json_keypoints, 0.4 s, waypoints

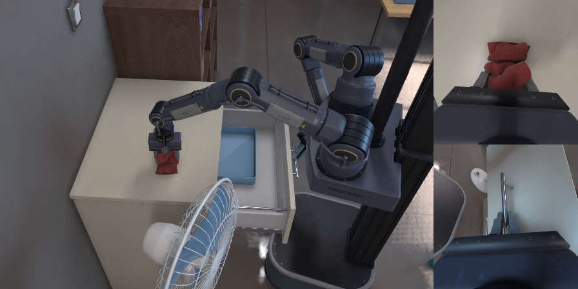R 214 -71 84, 41 78 -46, 58 16 80, 12. L 646 235 238, 0 0 -100, 93 36 0, 61. Base. Camera 171 1078 1323, 22 -65 -73, -95 -33 0
{"right": {"points": [164.2, -165.4, 139.9, 204.6, -73.8, 71.8, 223.2, -68.8, 97.0]}, "left": {"points": [645.8, 234.8, 358.5, 683.9, 249.2, 238.6, 608.6, 220.2, 238.3]}, "base": [0.0, 0.0, 0.000]}

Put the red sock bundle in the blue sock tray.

{"right": {"points": [133.9, -175.8, 140.8, 176.8, -83.7, 76.1, 188.8, -80.3, 92.0]}, "left": {"points": [646.3, 234.8, 358.5, 670.6, 244.1, 238.4, 621.8, 225.4, 238.5]}, "base": [0.3, 0.0, 0.000]}
